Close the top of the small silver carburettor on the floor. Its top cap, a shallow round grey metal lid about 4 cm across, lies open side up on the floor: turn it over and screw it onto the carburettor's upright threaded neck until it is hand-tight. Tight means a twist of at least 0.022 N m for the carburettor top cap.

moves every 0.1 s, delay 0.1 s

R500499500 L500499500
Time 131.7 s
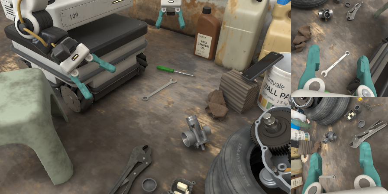C538 R472581369571566476438543434072e437472403 L520581456494567426401503511072e510471515

R504502496498499501500
R511505490495499503500
R519515481492498506500
R526527473489497509497
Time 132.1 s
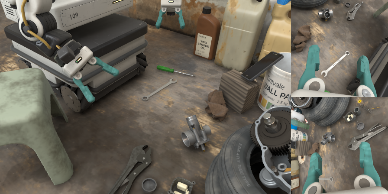C538 R476584365569567473438537431072e441474401 L520581456494567426401502511072e510471515

R528540471489497510500
R527548474489498509497
R523553477490499507500
R521556479491499506500
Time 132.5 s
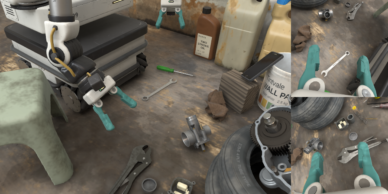C538 R487602354562571466437519425066e455491396 L520581456494567426401502511072e510471515

R520558479492499506500
R520558480492498506496e520560493
R518554481493499505500e516558498
R515548484494499505500e516554507
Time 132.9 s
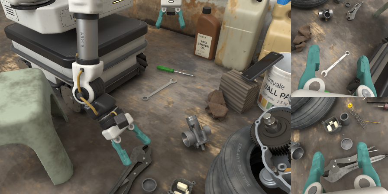C538 R495626346558572461438507422062e464514393 L520581456494567426401502511072e510471515

R512537488495499504500e513544509
R508526491496500503500
R504514494
R502505498
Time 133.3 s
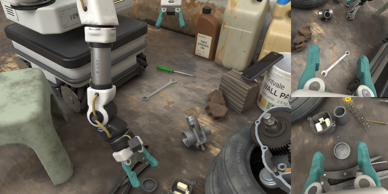C538 R499638342555572458439501421062e467528395 L520581456494567426401502511072e510471515

R501500500499500500500
R500500500
hold
R500500499500500500493
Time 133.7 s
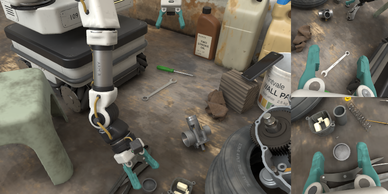C538 R499638342555572458439500421062e467529395 L520581456494567426401502511072e510471515

R502506498
R503512497500500500490
R504515497
R503514497
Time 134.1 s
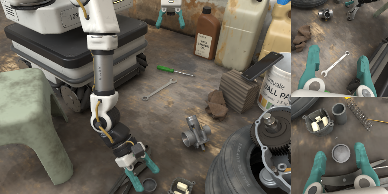C538 R501642341555572458439500421052e466533395 L520581456494567426401502511072e510471515

R503512498
R501508499
R501504500
hold
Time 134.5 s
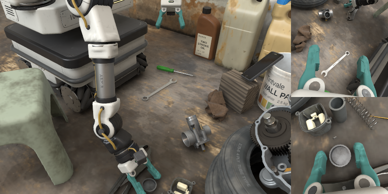C538 R501646340555572458439500421052e466538395 L520581456494567426401502511072e510471515

hold
R500499499500500499460
R500499499500500499460
R500499500500500500460
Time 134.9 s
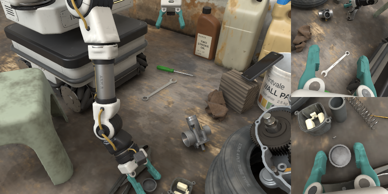C538 R501646340555572458439501421052e465538395 L520581456494567426401502511072e510471515

hold
R500499500499500500460
R500499500499500500490
R500499500500500500490
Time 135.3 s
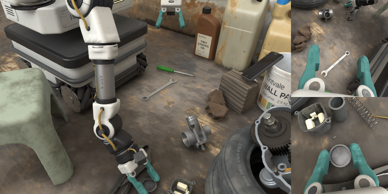C538 R501646340555572457439500421038e466538395 L520581456494567426401502511072e510471515

R500499500500500500490
hold
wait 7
R500489500 L499499495500497506500
R500479501502500499500 L498498489501494513500
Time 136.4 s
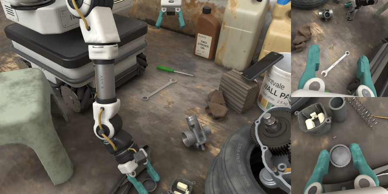C538 R501646340555572457439500421038e466537395 L520581456493567426401502511072e510472515

R502468506509498495500 L496497480502489522500
R505464512516495491500 L495496474503485530496
R507461517522492488500e473462471 L494495469503483535500
R508462519525491486500 L495494468504482537494
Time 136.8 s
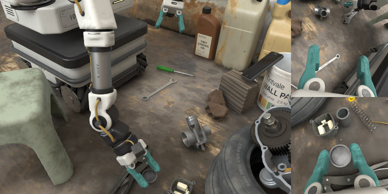C538 R503634343562572469442515420038e462523389 L519580447483565426405469494072e513473509

R507462519527491485500 L495494468504482536500
R507462520527491485500 L495494468503481536500
R506462520527490486500 L495494468503481536500
R506462520527490486500 L496494468503481537497
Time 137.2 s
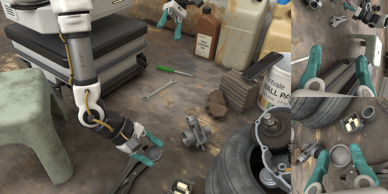C538 R506619351577564500457552426038e453515383 L517578434471557424436429471066e518477503

R506462520527490485500 L496494468503482537500
R506461520527491485500 L496494468503482536500
R505461519527491485500 L497494468503481536500e517521498
R505460519526491485500 L497493467503481536497e517523500
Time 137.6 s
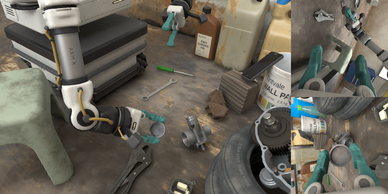C538 R508604359585543530478582447038e449514380 L515576421464545418487411457063e523484499

R505461519526491485500 L498493468503481537500e515522498
R505460518526491485500 L497494468503481537500
R504460518527491485500 L497494468503481537500
R504460518527491485500 L498494468504481536496
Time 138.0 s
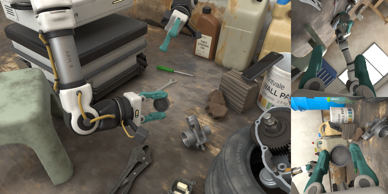C538 R510589366586512549500597477038e446517378 L514574408467531411543421456060e528493497

R504463516524492486500 L498494468504482536500
R503468514521493488500 L499494468503481536500
R502476510516495491500 L499495471503482534500
R501484506511496494500 L499496475503484529500
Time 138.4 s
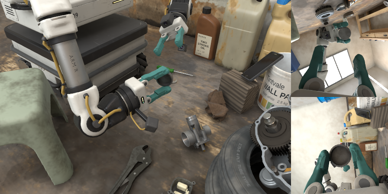C538 R512576372580481556517598508038e446519377 L513572395476522405584455469056e532501493

R501491503505498496500 L499496482502489522500
L500497488501492515500
L500498495
L500499499500498502500
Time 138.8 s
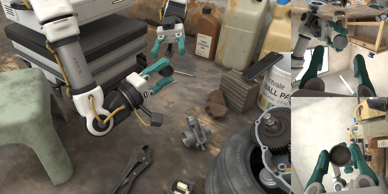C538 R512573373578474557521597515038e446520377 L513571388484519403596481481056e533505491

hold
hold
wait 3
L499498500
hold
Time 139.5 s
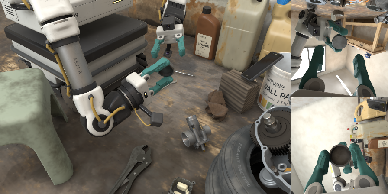C538 R512573373578474557521597515038e446520377 L513571388485519403597482481056e532505491

hold
hold
L499500494500500500497
L498502486500500500496
L496504476499501500500
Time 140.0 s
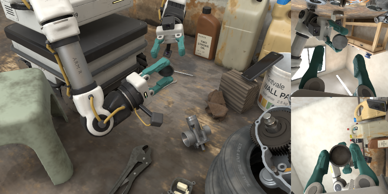C538 R512573373578474557521597515038e446520377 L512571386485519403597482481056e532506489

L495504472
L495504475
L497502481
L498501487
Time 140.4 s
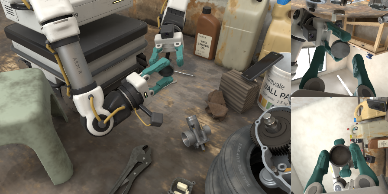C538 R512573373578474557521597515038e446520377 L510573376484518403596482481052e531511482

L498501490
hold
L500500497
hold
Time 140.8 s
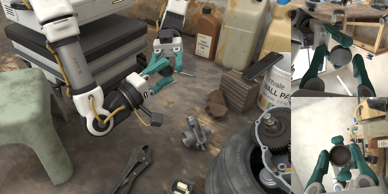C538 R512573373578474557521597515038e446520377 L510574373484518403596482481052e531512480

hold
hold
L500499501499500500460
L500499501499500500460
L500499500500500500460
